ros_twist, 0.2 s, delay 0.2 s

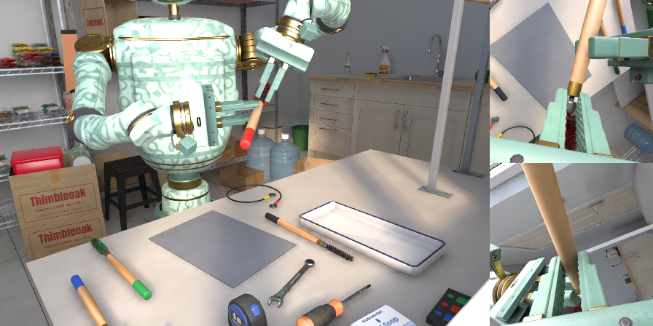R 605 104 340, 9 99 6, -20 8 -98, 15. L 559 142 365, 3 -44 -90, -23 -88 43, 11. Base. Camera 1294 -78 462, -93 22 -31, 24 97 -2

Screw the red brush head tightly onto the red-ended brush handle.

right_twist: {linear: {x: 0.000, y: 0.000, z: 0.000}, angular: {x: 0.00, y: 0.00, z: 0.00}}
right_gripper: {position: 0.000}
left_twist: {linear: {x: -0.008, y: -0.012, z: 0.003}, angular: {x: 1.05, y: -0.40, z: -0.24}}
left_gripper: {position: 0.008}
cmd_vel: {linear: {x: 0.000, y: 0.000}, angular: {z: 0.00}}
